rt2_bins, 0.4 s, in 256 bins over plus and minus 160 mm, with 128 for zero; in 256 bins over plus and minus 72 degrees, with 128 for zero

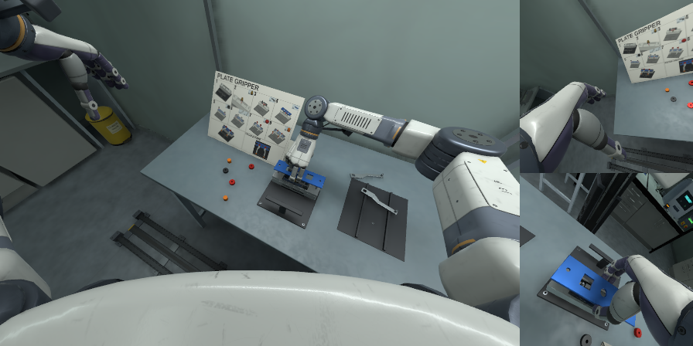R 488 -137 114, 0 0 -100, -88 47 0, 47, tips 15 14 124, 24 76 125, 6 76 125, -10 42 56, -22 42 51. L 472 337 413, 0 0 -100, -100 0 0, 96, tips 15 12 123, 21 -106 124, 4 -106 125, -13 -107 122, -28 -104 102. Camera 122 1 628, 58 1 -82, 1 -100 0

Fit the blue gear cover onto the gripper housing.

0 127 129 121 129 127 128 171 128 128 128 128 128 128 128 128 128 128 128 128 128 128 128 128 128 128 128 128 128 0 128 128 128 128 128 128 128 128 128 128 128 128 128 128 128
